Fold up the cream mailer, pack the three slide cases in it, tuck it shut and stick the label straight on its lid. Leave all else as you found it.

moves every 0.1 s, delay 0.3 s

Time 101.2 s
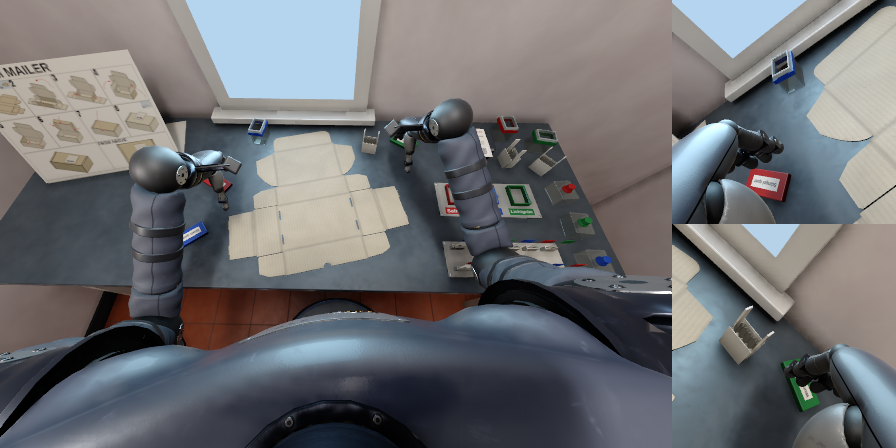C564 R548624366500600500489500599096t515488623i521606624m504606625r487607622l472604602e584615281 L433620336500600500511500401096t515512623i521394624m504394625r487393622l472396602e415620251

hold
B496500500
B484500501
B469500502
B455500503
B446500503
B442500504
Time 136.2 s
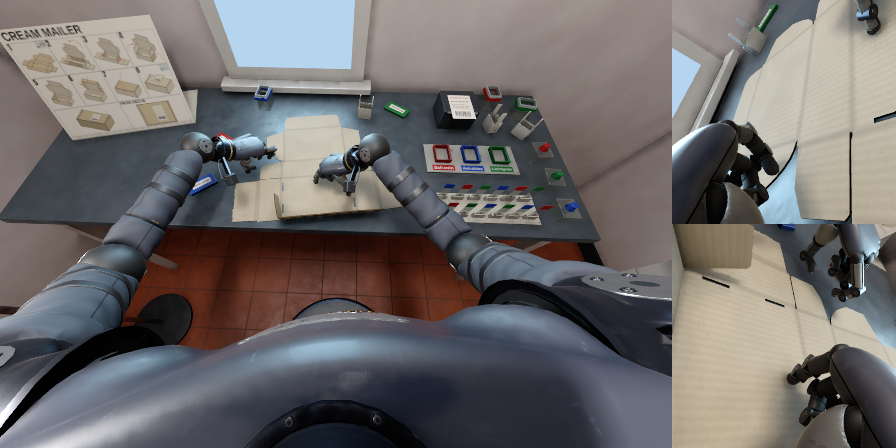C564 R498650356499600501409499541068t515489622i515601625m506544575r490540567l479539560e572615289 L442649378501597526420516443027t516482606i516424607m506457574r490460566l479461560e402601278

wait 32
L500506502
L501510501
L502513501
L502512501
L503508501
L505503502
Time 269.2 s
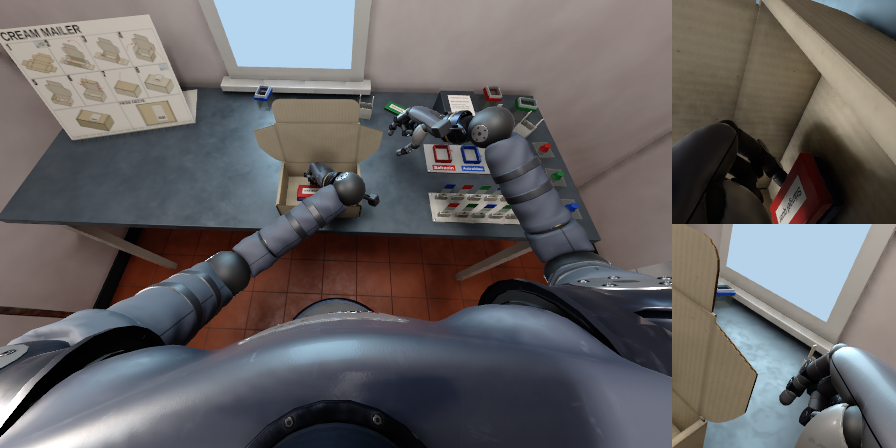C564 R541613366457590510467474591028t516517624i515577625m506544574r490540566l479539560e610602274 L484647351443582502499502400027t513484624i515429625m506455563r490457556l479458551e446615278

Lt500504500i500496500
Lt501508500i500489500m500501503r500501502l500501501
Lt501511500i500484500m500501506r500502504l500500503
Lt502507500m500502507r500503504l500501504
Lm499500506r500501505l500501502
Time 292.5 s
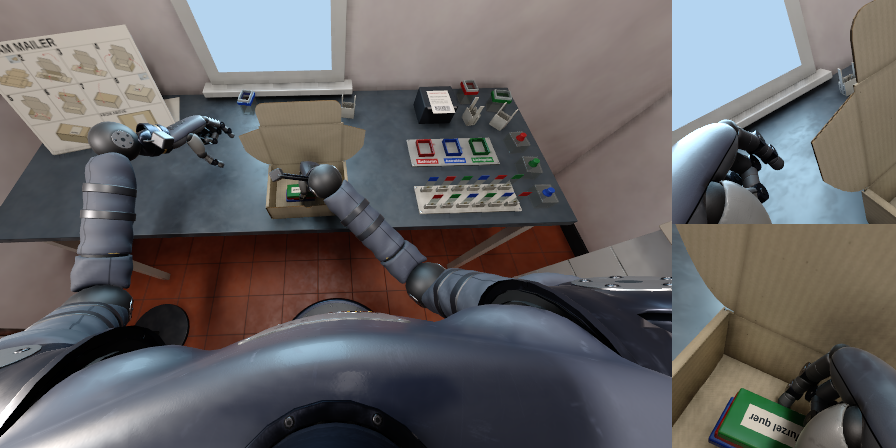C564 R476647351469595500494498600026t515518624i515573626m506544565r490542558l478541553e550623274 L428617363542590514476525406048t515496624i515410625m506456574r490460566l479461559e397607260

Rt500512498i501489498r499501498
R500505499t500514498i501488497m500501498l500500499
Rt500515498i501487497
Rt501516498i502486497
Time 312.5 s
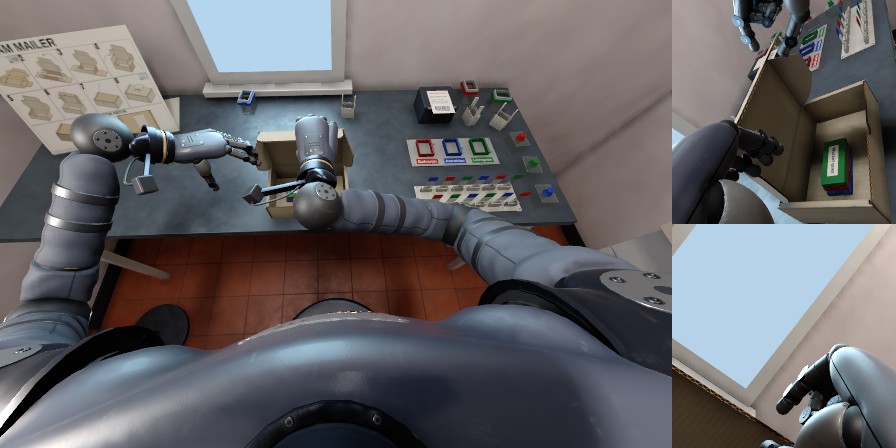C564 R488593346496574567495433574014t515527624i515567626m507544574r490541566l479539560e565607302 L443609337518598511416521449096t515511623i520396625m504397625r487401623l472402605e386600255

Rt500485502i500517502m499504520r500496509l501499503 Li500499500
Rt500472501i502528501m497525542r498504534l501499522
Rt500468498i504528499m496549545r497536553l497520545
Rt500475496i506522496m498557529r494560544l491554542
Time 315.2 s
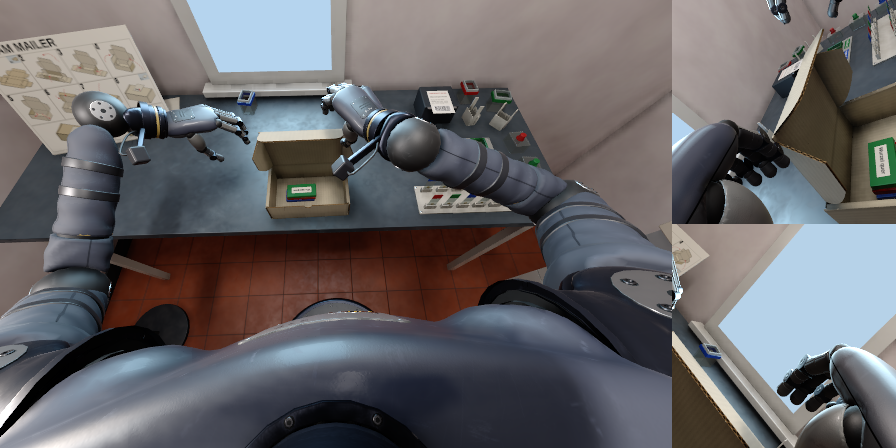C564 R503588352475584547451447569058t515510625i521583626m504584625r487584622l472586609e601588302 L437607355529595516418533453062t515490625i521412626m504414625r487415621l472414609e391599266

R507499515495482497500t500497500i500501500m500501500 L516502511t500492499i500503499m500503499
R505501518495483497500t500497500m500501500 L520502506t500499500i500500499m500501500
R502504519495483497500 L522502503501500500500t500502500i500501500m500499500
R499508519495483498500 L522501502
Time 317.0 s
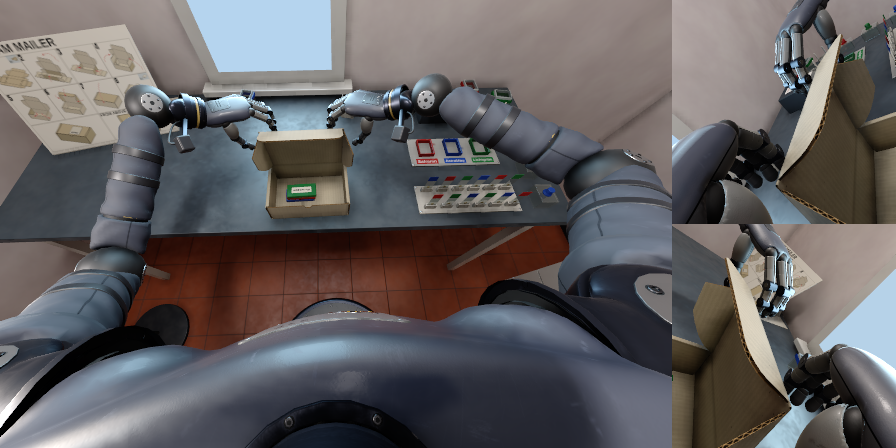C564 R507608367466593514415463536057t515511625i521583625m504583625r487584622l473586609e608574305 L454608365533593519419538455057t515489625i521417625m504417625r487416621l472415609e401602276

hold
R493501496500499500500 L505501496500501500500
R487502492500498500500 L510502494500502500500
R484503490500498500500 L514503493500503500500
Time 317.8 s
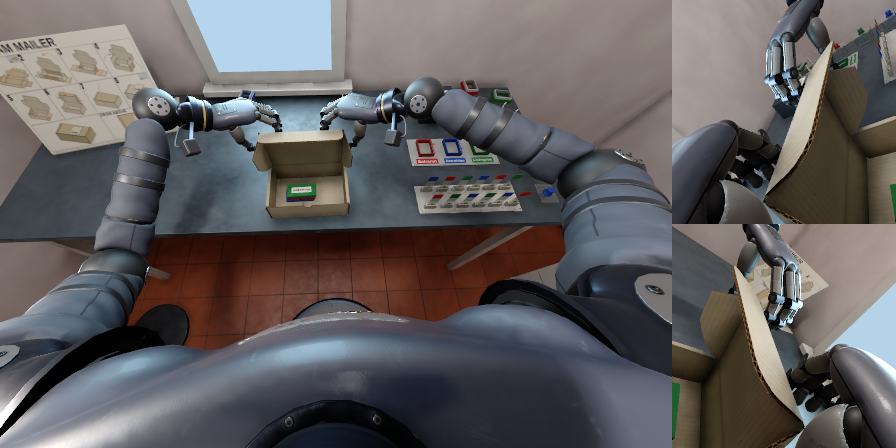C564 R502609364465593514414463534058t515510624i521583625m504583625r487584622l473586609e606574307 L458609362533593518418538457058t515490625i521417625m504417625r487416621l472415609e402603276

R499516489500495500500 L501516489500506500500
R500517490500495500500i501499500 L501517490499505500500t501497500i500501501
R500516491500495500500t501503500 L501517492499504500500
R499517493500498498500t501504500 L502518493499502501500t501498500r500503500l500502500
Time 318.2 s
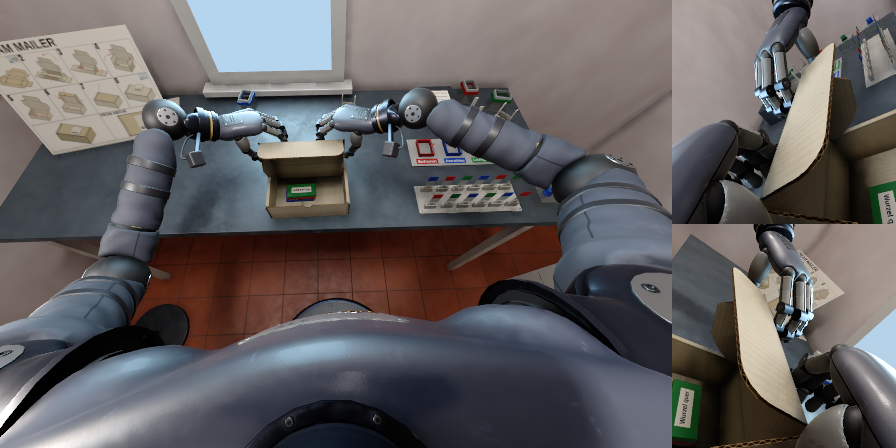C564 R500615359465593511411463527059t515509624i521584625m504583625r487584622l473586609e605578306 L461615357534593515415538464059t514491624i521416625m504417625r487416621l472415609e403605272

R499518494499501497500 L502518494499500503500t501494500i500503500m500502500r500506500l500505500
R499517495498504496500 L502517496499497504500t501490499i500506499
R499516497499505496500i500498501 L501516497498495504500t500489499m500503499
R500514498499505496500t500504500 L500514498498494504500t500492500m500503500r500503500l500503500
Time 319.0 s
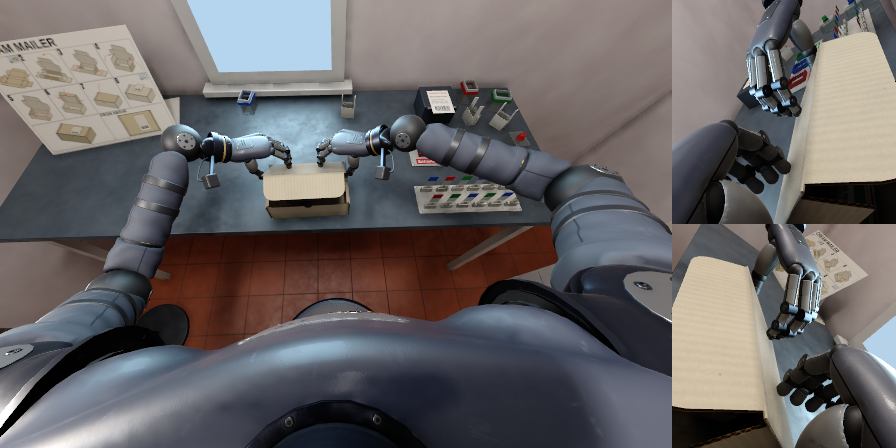C564 R500627355472596510410470531058t516510624i521583626m504583625r487584622l473586609e604581304 L461627353528595513414530459051t516485624i520419625m504420625r487423622l472421609e403608267

Ri500498499 Lt499501500m500499500
Lt499499500i500504500m500501500r500502500l501501500
R500500500t499501500
Lt500499500i500503500
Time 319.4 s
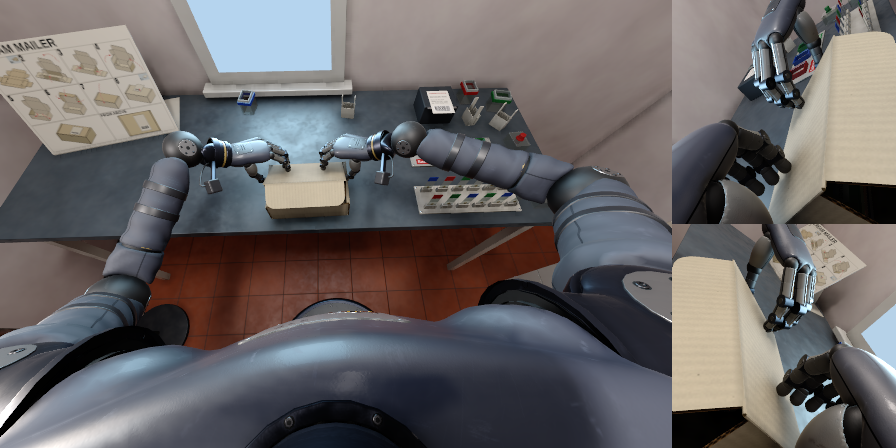C564 R502630354473596510411471534056t515512624i521583626m504583625r487584622l473586609e605581303 L460630352526595514415530457051t515486625i521418625m504421625r487425622l472423609e402609265

Rt499500500
hold
R502501499502502503500i499500500
R503502498504504507500t500499500
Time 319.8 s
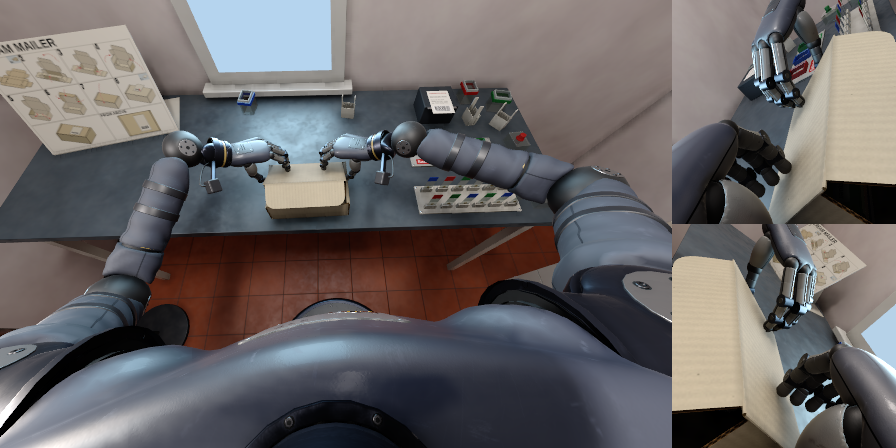C564 R502630354473596510411471534055t515512624i521582625m504583625r487584622l473586609e605581303 L460630352526596513415530457051t515486625i521419625m504422625r487426622l473424609e402609265

R504503496504505510500i500501500
R504502496504505510500
R504503497505505510500
R504503497505504510500
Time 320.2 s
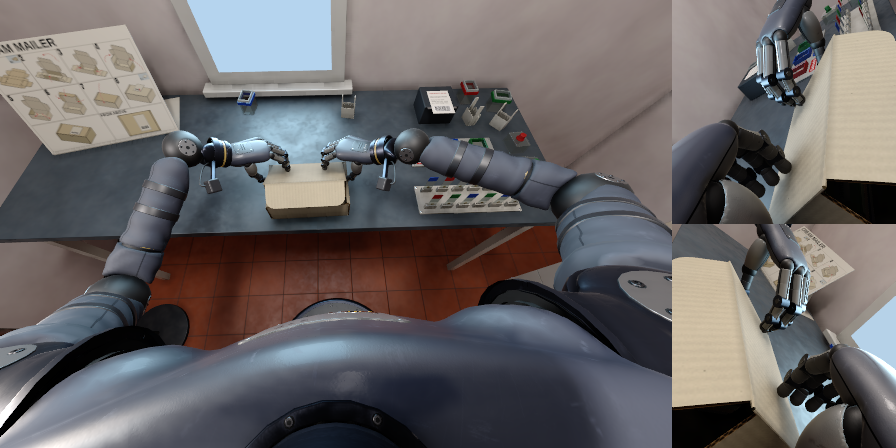C564 R503630354465592516415462536056t515512624i520582625m504583625r487584622l473586609e608583299 L459630352526596513415530457051t515486625i521419625m504422625r487426622l473424609e402609265

R505504497503503507500
R506504497
R504504498t501498500
Rt500496500
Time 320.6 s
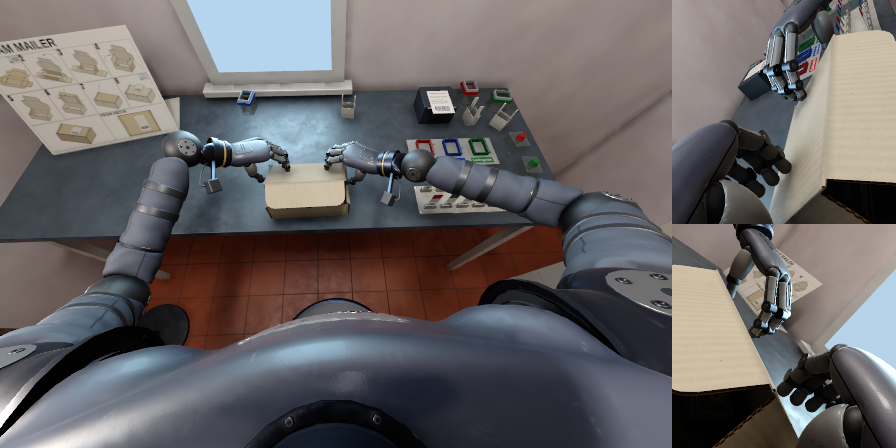C564 R504631353454586523423449539055t514513624i521583625m504583625r487584622l473586609e612586293 L459630352526596514415530457051t515486625i521419625m504422625r487426622l473424609e402609265

Rt500494500
hold
Rt501493500
R501505499t501492500
R501508499t501491500i500498500
R501509499i500498501
R500510499t500489501 L500501500
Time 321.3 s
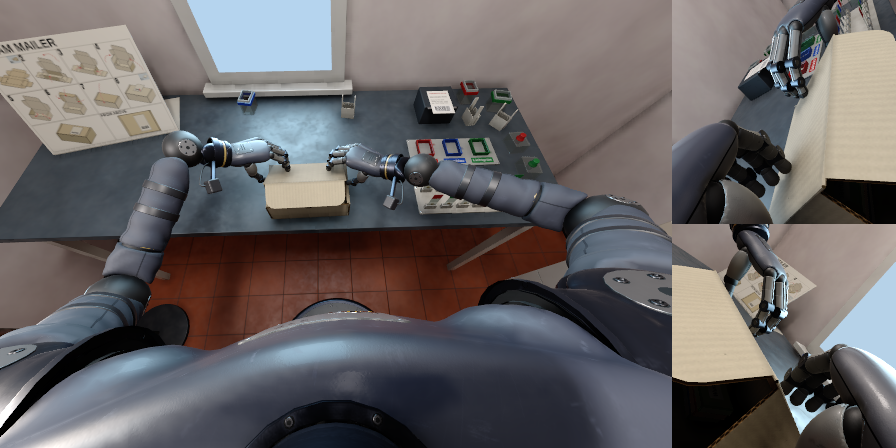C564 R505631352454585524424448539054t515515624i521584625m504583625r487584622l473586609e612586293 L460630352526596514415530457051t515486625i521419625m504422625r487426622l473424609e402609265

R500511499t500488501
Rt500487501i500497500
Rt500486500
Rt500484500
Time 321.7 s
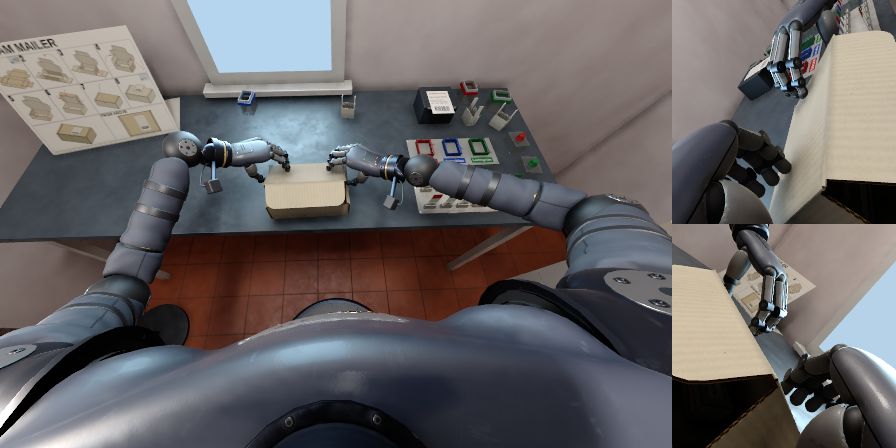C564 R505632353454585524424448539053t515516624i521584626m504583625r487584622l473586609e612585293 L459630352526596514415530457051t515486625i521419625m504422625r487426622l473424609e402609266

R500512499t500483500i500497500
Rt500482500
R500512499i500497499
Rt499481499 L499499500
Rt499480499 L493483496501496498500
Rt499479499 L487465490502492495500t500503500i500498500m500495500r500490500l500490500
R500513498 L488455486503487495500t500502500i500498500m500496500r500492500l500492500
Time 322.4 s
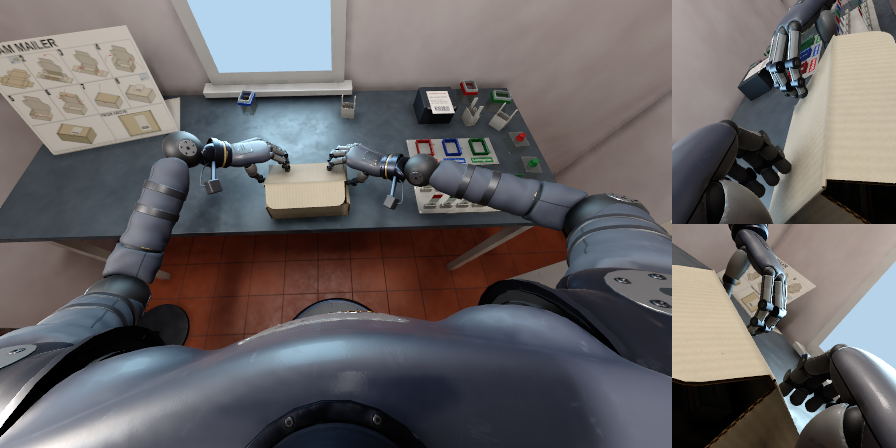C564 R505631353454585524424448539053t516515624i521582625m504583625r487584622l473586609e612585293 L459629352526596514415530457050t515486625i521419625m504422625r487426622l473424609e402609265

R500513498t498479499 L495457484502484497500t500503500i500497500m500496500r500492500l500496500
R501513498 L505467484502482498500t500502500l500498500e497504482
R501512498 L514477485502482497500
Rt499490500r500496500l500496500 L521488485502482497500
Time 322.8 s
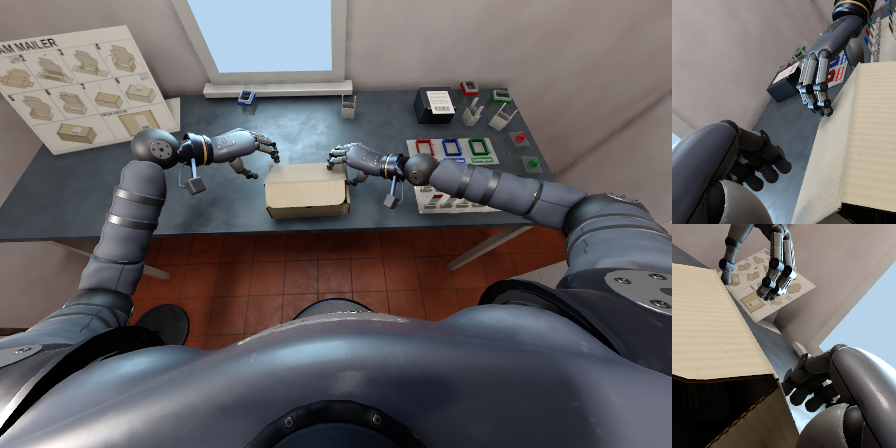C564 R505631353454585524424448539054t516514624i521582625m504583625r487584622l473586609e613585294 L455615348529593521424536446054t515487624i521418625m504418625r487419622l473416609e397608260

Rt499499500i500496500m500498500r500493500l500493500 L526495485502482498500
Rt499502500 L529500485502482498500
Rt499502500i500494500m500497500r500495500l500496500 L530502486503481498500
R499510499t499501500i500492500m500496500r500496500l500496500 L529507488503481498500
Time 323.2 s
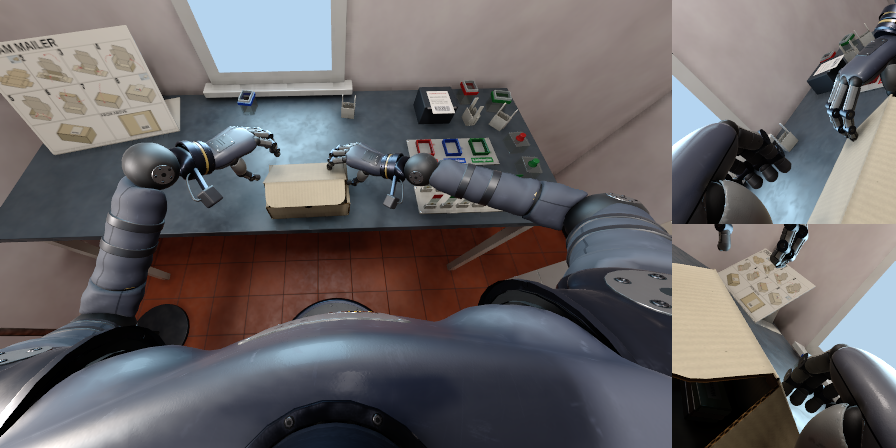C564 R505631353454585524424448539052t516515624i521583625m504583625r487580622l473582609e613585293 L463606340524591532444541428057t515489625i521418625m504418625r487417622l473415609e402614251

Rt499498501 L530513490502481499500
R500510499t499495501i500494500r500498500 L531521493502481500500e551517474
R500510500t499493501m500501500 L530524495503482500500e538510476
R500511500t499491501i500496500m500501500 L519517497502489500500e521505485
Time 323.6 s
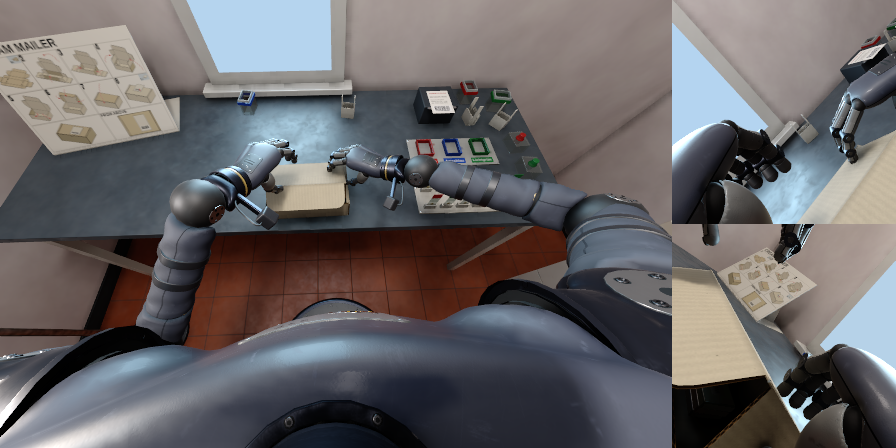C564 R505632352454585524424448539044t516522623i521582625m504579625r487575622l472577609e612585293 L474608335519589541464545418057t515489625i521417625m504417625r487417622l473415609e416622244

R499511500t499490501 L506507500501496500500e507502494
hold
Ri500496500
hold
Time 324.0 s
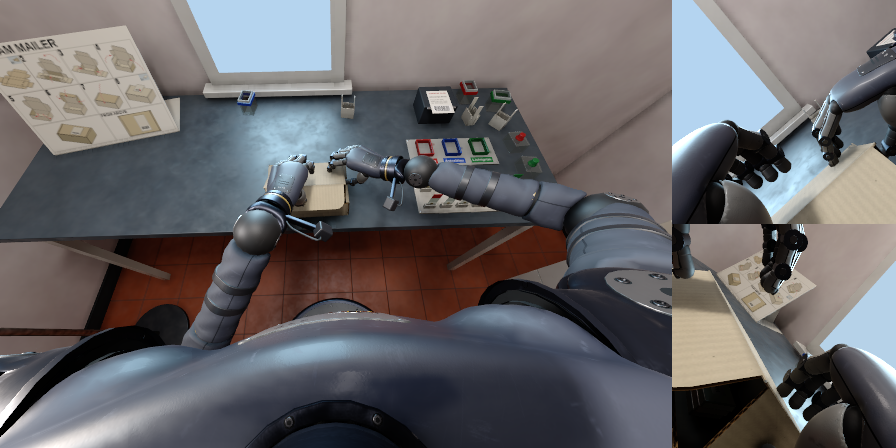C564 R505633353453585524424448539042t516523623i521582625m504579625r487574622l472576609e612585294 L484615333510588546482547414057t515489625i521417625m504417625r487417622l473415609e432627236

hold
R499512499t499490501
L499501503
hold
R499511500t499489502
L500501502
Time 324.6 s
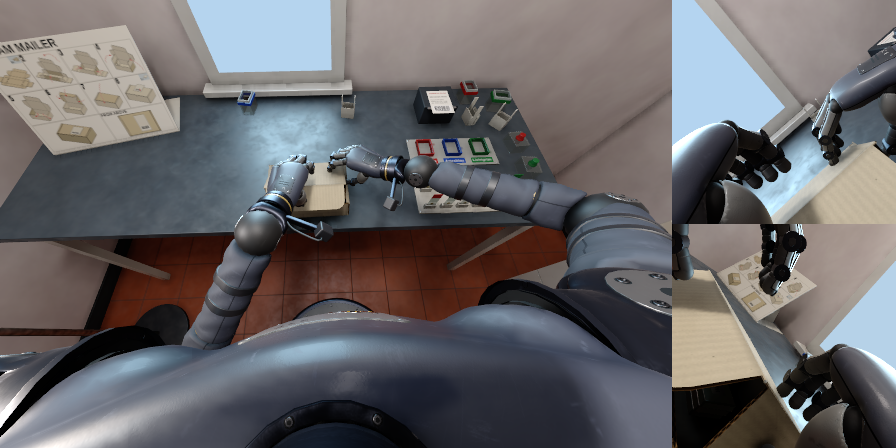C564 R505633353454585524424448539042t516523623i521582625m504579625r487574622l472576609e612585294 L483615333510588546482547414057t515489625i521417625m504417625r487417622l473415609e432627236

R499512500
L500503503
L499507505e493499502
L499511507e488498504
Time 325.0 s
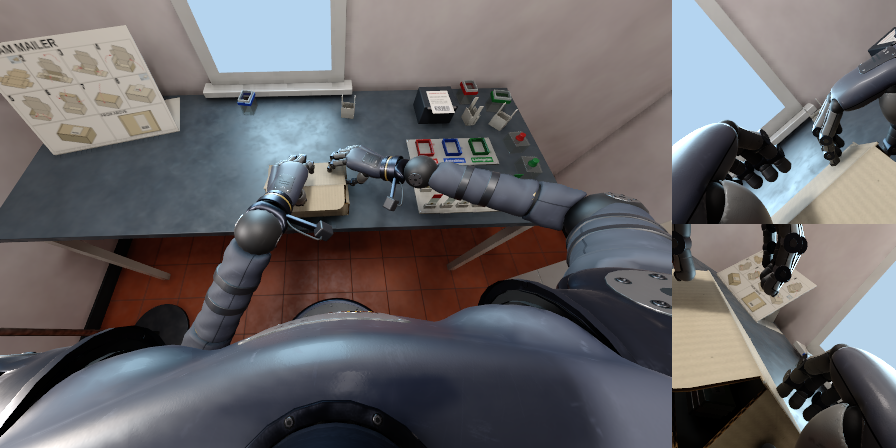C564 R505633353454585524424448539042t516523623i521581625m504579625r487574622l472576609e612585294 L483615333510588546482547414057t515489625i521417625m504417625r487417622l473415609e432627236

L499511508e488498505
L499510509e491498505
L499509510e495499505
L499509510e498500504
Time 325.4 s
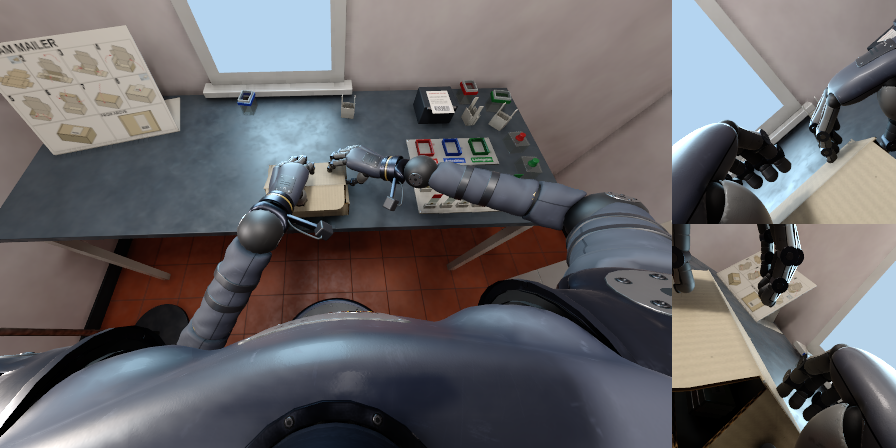C564 R505633353454585524424448539042t516523623i521582625m504579625r487574622l472576609e612585294 L483619335510588546482547414057t515489625i521417625m504417625r487417622l473415609e429626237

L499508511e499500505
L499506512
L499505512
L499504512t500496500
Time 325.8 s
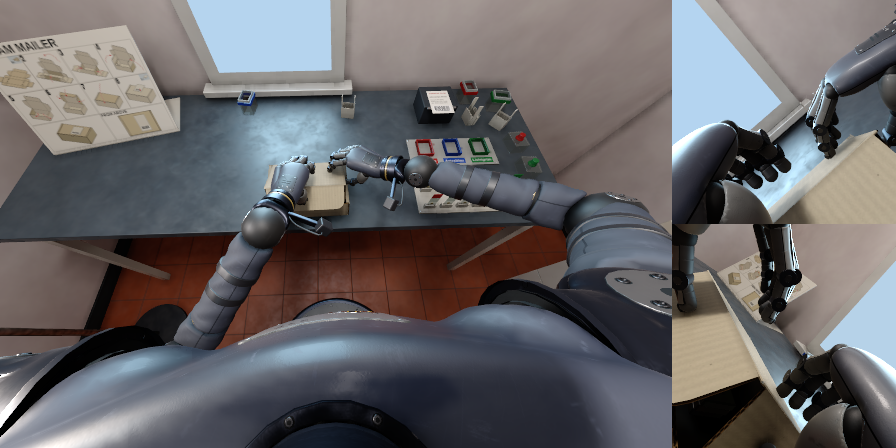C564 R505633353454585524424448539041t516524623i521581625m504579625r487574622l472576609e612585294 L483622338510588546482547414059t515491624i521417625m504417625r487417622l473415609e428626240

L499503512t499495500
L499502511t499493500
Lt500492500
R500512498 L500501505t500491500
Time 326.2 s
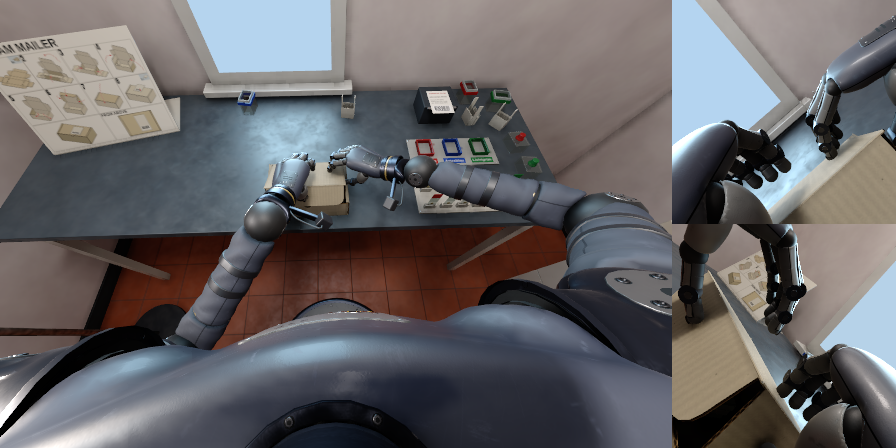C564 R505633353454585524424448539041t516524623i521581625m504579625r487574622l472576609e612585294 L483623342510588546482547413061t515494624i521417625m504417625r487417622l473415609e428626242

Lt501490500
R500512498 Lt501489500
Lt501488499
hold
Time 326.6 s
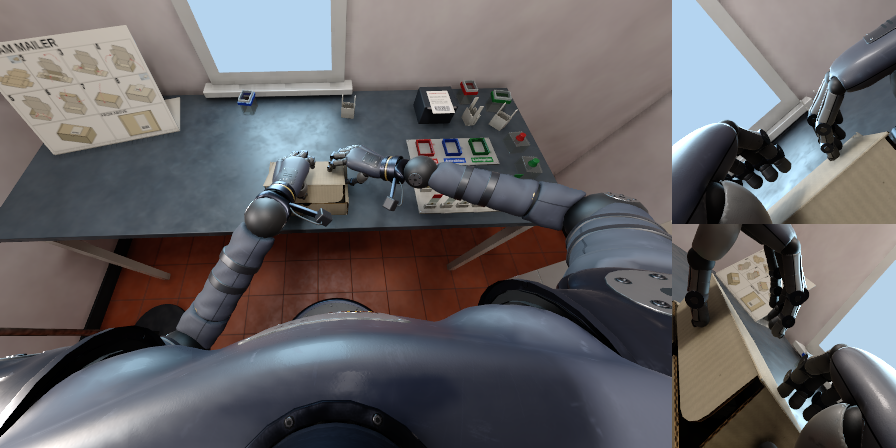C564 R505633353453585525424447539041t517525623i520582625m504579625r487574622l472576609e612585294 L483623343510588546482547413062t514494624i521417625m504417625r487417622l473415609e428626243

Lt501488499
Lt501488500
Lt502488500
Lt502488500
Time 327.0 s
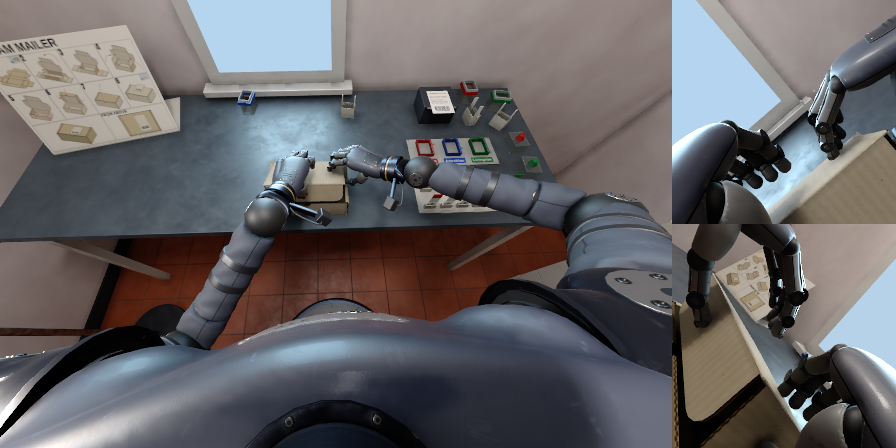C564 R505633353453585525425447539041t517524623i520582625m504579625r487574622l472576609e612585294 L483623343510588546482547413059t514492624i521417625m504417625r487417622l473415609e428626243

R499513498 Lt502488500
hold
hold
L500507505498502500500
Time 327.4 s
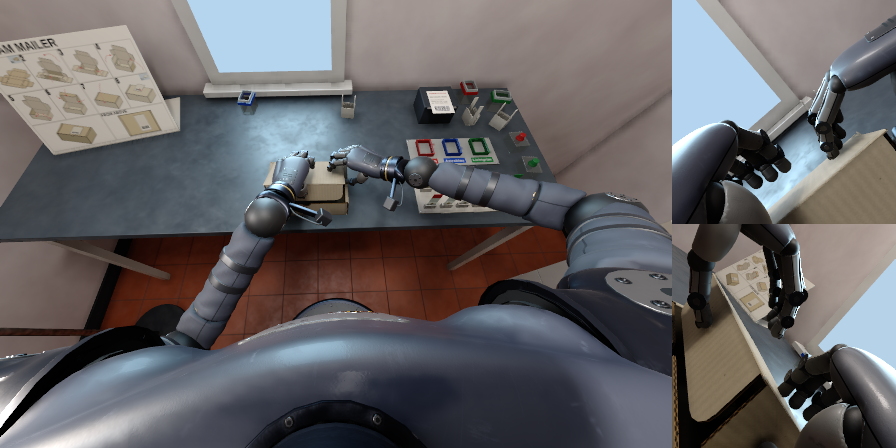C564 R505633353453585525425447539041t517524623i520583625m504579625r487574622l472576609e612585294 L483623343510588546482547413058t514490624i521417625m504417625r487417622l473415609e428626243

L499513506495504501500t503488499
L499516505492503502500
L500515503491501502500
Ri500498500 L501512501491500502500t502494500
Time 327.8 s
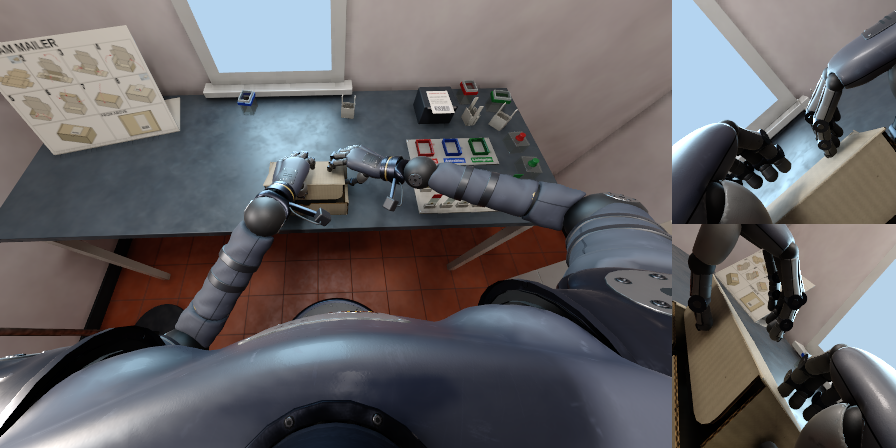C564 R505633353453585525424447539040t516526623i520582625m504579625r487574622l472576609e612585294 L482626344510590542479543412055t515487624i521417625m504417625r487417622l473415609e426625245

L501509501492500502500t500496500
L501506501495500501500t500498500
R500512499 Lt499499500
Lt499499500
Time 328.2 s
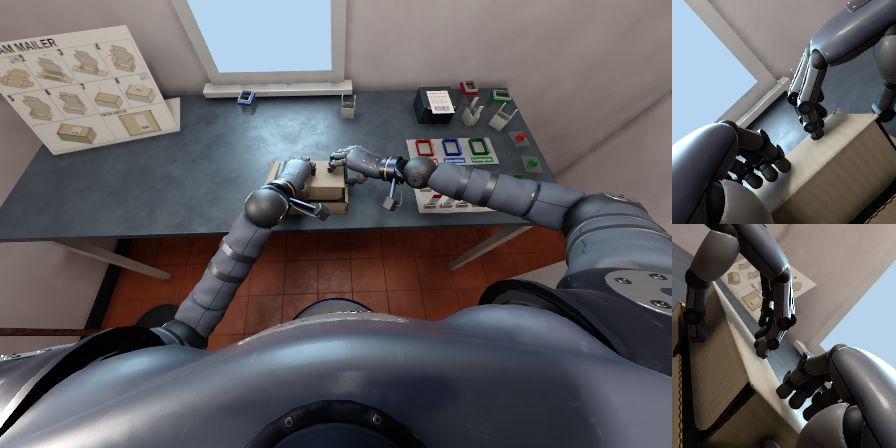C564 R505633353454585524424448539038t516526623i521580625m504579625r487574622l472576609e612585294 L482630343508595531477532408051t517483624i521417625m504417625r487417622l473415609e426624249

R500512499 Lt499500500
hold
Lt498500500
hold
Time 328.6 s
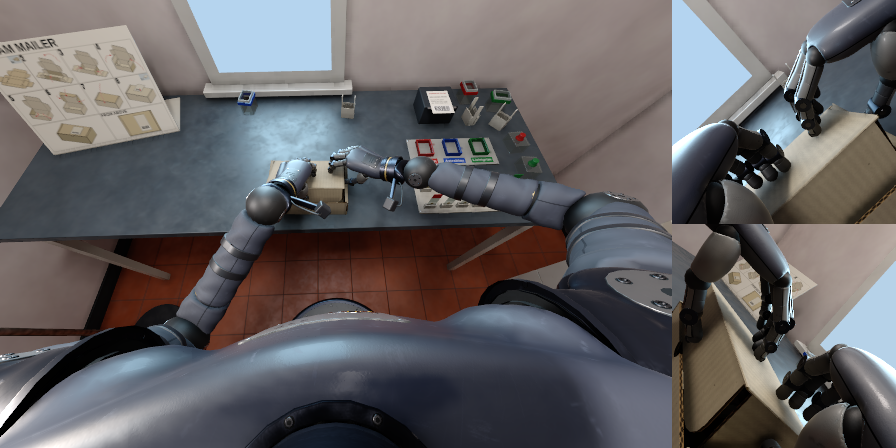C564 R505634353454585524424448539037t516527622i521579625m504579625r487574622l472576609e612585294 L483631343508595529477530407054t517486624i521417625m504417625r487417622l473415609e427624249

Lt498499501i500500501
Lt498499501
hold
Lt498498500i500501500
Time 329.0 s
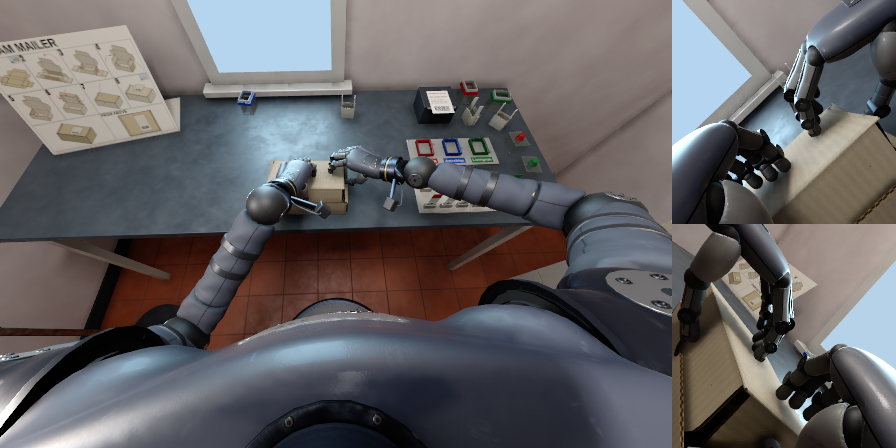C564 R505634353454585524424448539037t516527622i521579625m504579625r487574622l472576609e612585294 L483631343508595529477530407056t516488624i521417625m504417625r487417622l473415609e427624249

hold
R499506499 Lt497497499
R499495499
R503487499t499486502i500501500m500501500r500506500l500507500
R512484500t499483501i500504500m500504500r500510500l500510500 Li500501499
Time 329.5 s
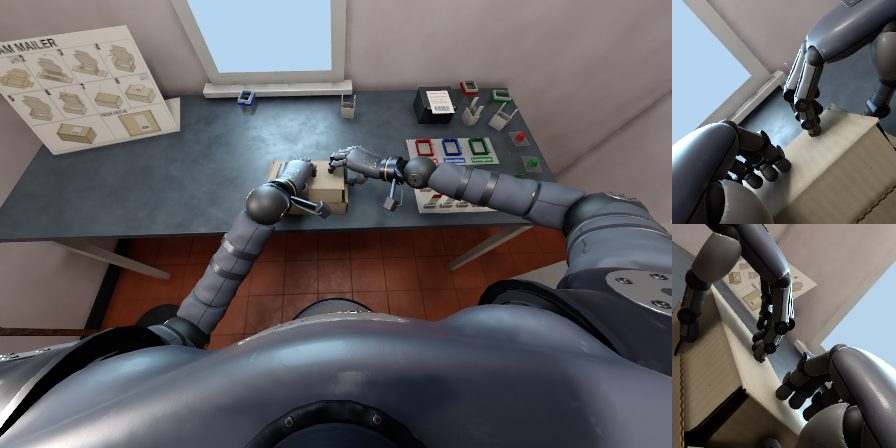C564 R505634353454585524424448539036t516527622i521579625m504579625r487574622l472576609e612585294 L483631343508595529477530407058t516490625i521417626m504417625r487417622l473415609e427625249

R515486499499502499500t500491500 L500502499497501502500
R514491499498507498500t500497500l500503500 L500505498493502503500
R511495500497511497500r500501500l500501500 L499508497490503503500i500502500
R512495501497514497500t500502500 L499509497487502503500t500499500
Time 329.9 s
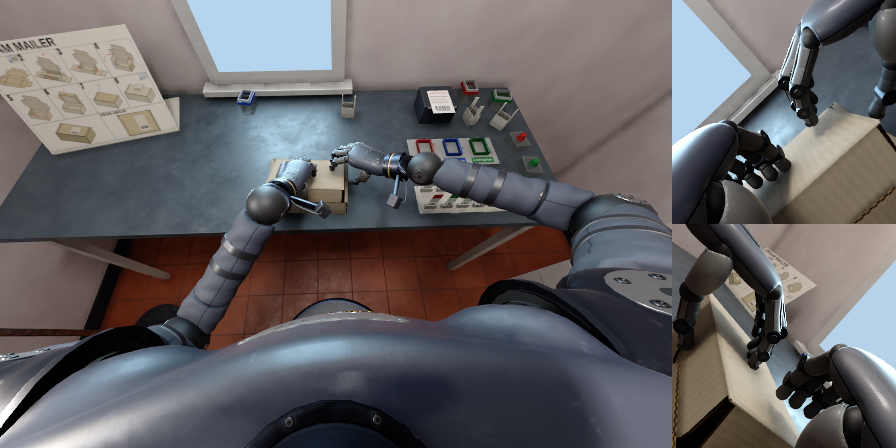C564 R509628352455586524424449539055t515511625i521581625m504581625r487581622l472584609e616582291 L483631343508595529477530407058t514489624i521416625m504416625r487417622l473415609e427624249

R514494501497516496500 L500508498486501504500t501501500m500502500e503495521
R516494501497517496500t500501500 L501508499487500504500t502502500e499493524
R515494501497516496500 L501509499488500503500m500503500e495491523
R514495501496516496500 L500510500490500502500m500503500e497493517
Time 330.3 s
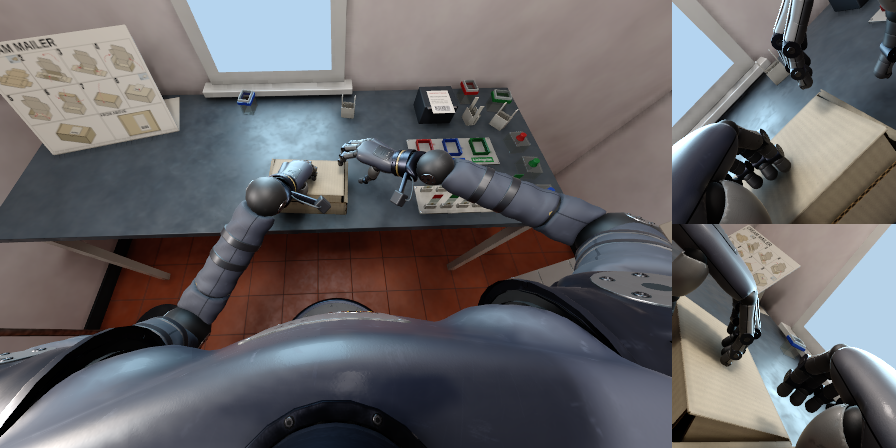C564 R513626352461588526428453551058t515510625i521582625m504582625r487584622l472586609e616589284 L482633341505599516474517405056t513487624i521417625m504415625r487417622l473415609e427623254

R513494501496516496500 L500509500492500502500m500503500
R513494501497515496500 L500510499494500502500i500499500
R513495502497514496500 L499511499495500502500
R508498502498509497500 L499512499496500501500i500498501m500502501
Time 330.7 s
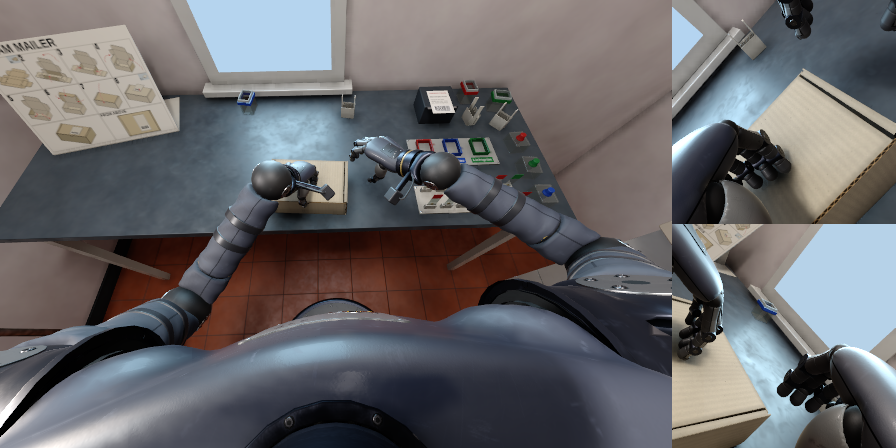C564 R521623353475592529443461572057t515510625i521582625m504583625r487583622l472586609e614597276 L482636341500600499473499404056t515489624i521418625m504417625r487417622l473415609e427620264

hold
hold
Li500496501
L499512498i501496501m500501501
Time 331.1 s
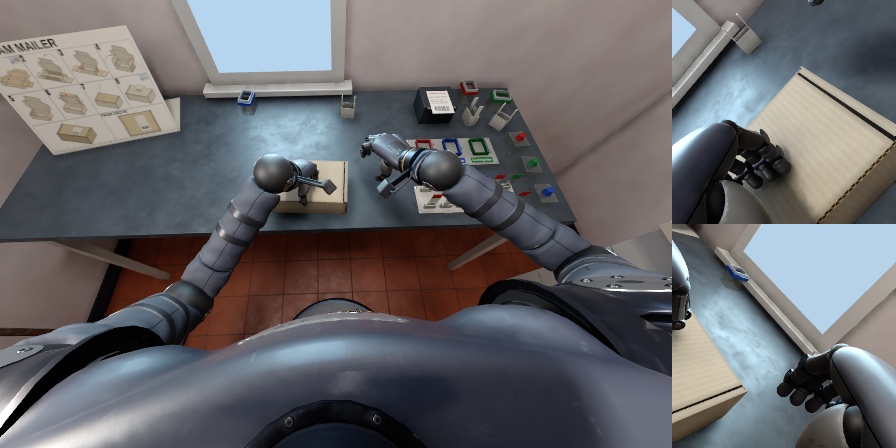C564 R526621353483594530453466582057t515510625i521582625m504583625r487583622l472586609e612599276 L483636342499600497473497404056t515489624i521419625m504417624r487417622l473415609e427620266

Li501495501
R499502503
Lm500501501
Li501494500
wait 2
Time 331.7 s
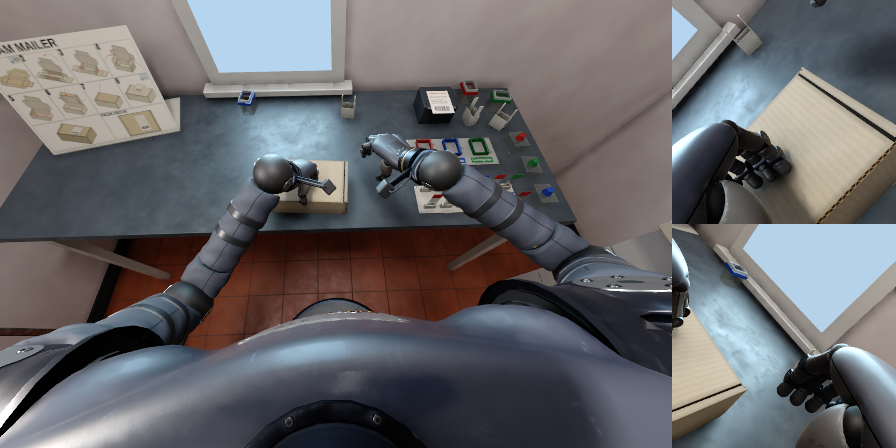C564 R526622353484594530453466582057t515510625i521582625m504583625r487583622l472586609e612599276 L483636342500600497473497404056t515489624i521419625m504417625r487417622l473415609e427620265

L499501499495507502500i501493500m501501501
L499490499494514502500
L497482504495516501500
L493479508497516500500i500503500m500499500
L488485512497516501500i499505500
